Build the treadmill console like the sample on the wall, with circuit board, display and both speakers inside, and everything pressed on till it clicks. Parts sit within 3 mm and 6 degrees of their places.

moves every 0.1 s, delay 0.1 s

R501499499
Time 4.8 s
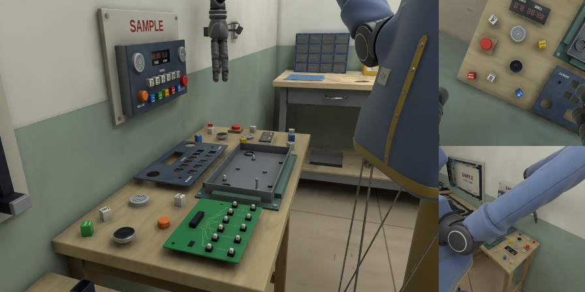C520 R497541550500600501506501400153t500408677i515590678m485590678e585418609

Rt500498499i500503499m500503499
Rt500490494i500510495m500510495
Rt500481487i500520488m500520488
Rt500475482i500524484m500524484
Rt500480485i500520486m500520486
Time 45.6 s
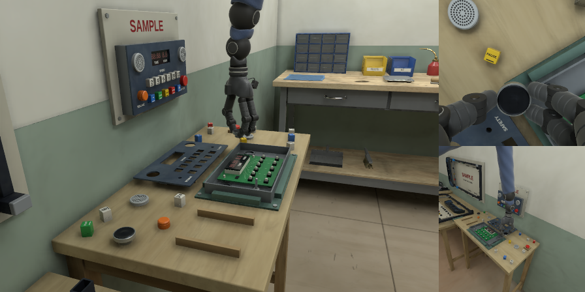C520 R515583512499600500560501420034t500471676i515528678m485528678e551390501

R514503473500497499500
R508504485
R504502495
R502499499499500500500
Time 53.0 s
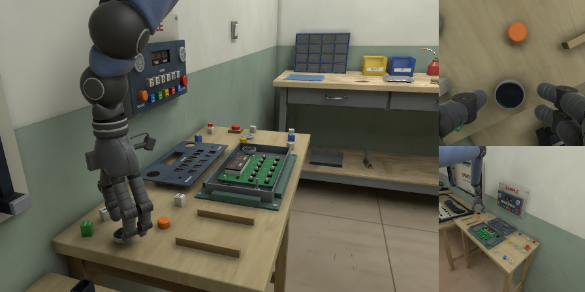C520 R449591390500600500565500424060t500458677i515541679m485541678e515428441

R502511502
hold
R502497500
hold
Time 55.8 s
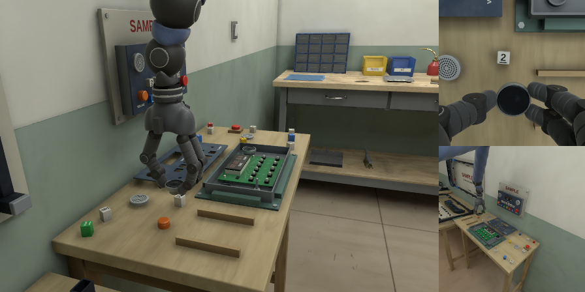C520 R476581419499600500596501471034t500471676i515528678m485527678e527405466

R542498543500476499500e512482512
R541500541500477500500e511484509
R538502537500478500500e508490506
R532505531500482500500e504496505
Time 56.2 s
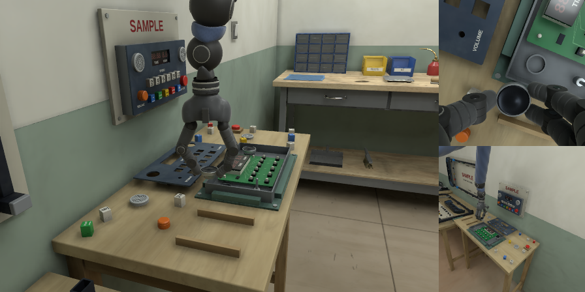C520 R492581435499600500600501503034t500471676i515528678m485527678e532397470

R522509522500488500500
R511509512501494499500
R505505505501498499500t500510497i500491498m500494499
Rt500509497i500492498
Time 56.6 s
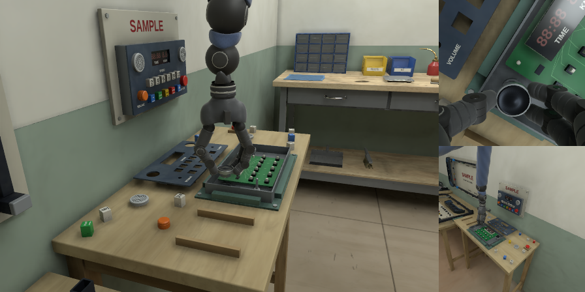C520 R500585443500600500598500519035t500471676i515528678m485528678e533397472

R501498500500500500500
R501497500
R501498499
R501499497501500500500
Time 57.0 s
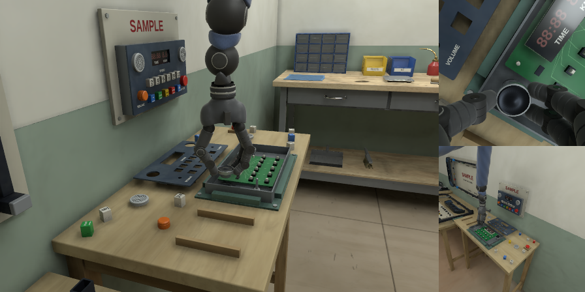C520 R500585443500600500598500519035t500471676i515528678m485528678e533396472

R500500497502500500500
R500500498
R501501500
R502501500500500501500
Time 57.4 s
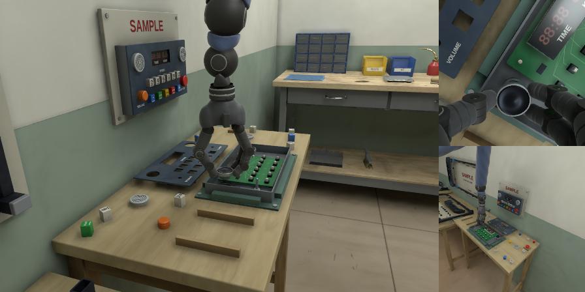C520 R499586442500600502598499519035t500471676i515528678m485528678e532398470

R502502500
R502504500
R501506500
R501506500
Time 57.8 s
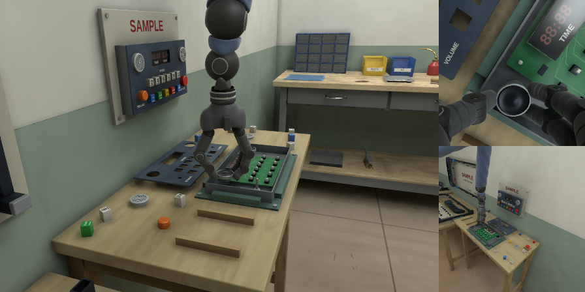C520 R499588442500600502598500519035t500471676i515528678m485528678e531400471

R502506500
R502505500
R501504501
hold
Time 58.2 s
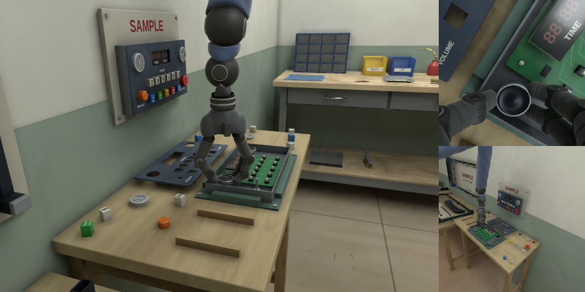C520 R499592442500600502598500519035t500471676i515528678m485528678e530403471

hold
hold
R502500500t500505499i500495499m500496499
Rt500501500i500499500m500499500
Rt500499500i500501500m500501500
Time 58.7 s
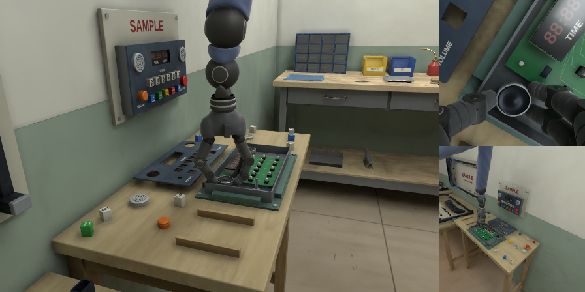C520 R500592442500600502598500519036t500471676i515529678m485528678e529403472

R501497500t500498500i500503500m500503500
R501490500t500496500i500504500m500504500
R501483501e504490496
R502479501
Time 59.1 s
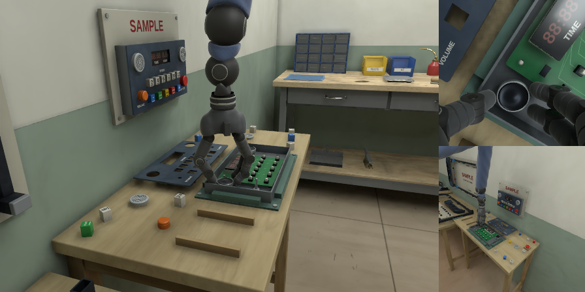C520 R499589442500600502598500519042t500467677i515532679m485532678e531400471

R502480499
R501487500t500499500
hold
R501499500
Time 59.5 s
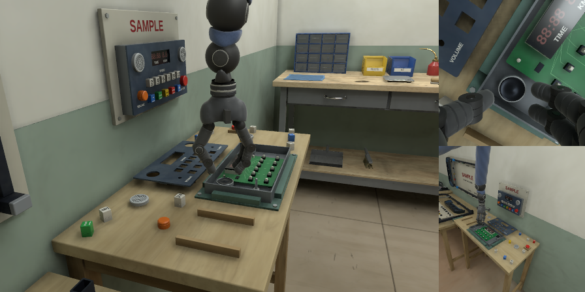C520 R500583442499600502598500519044t500466677i515533679m485533678e533395470

hold
hold
hold
Rt500497501i500503500m500503500
Rt500483505i500516504m500517504
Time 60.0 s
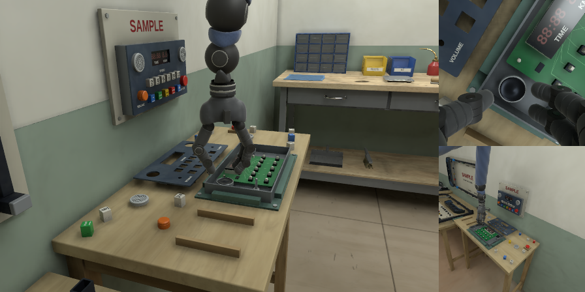C520 R500583442500600502598500519045t500466677i515533679m485533678e533395470

Rt500467505i500537504m500532504
Rt500453501i500544501m500548501
Rt500460497i500541496m500543496
Ri500526495
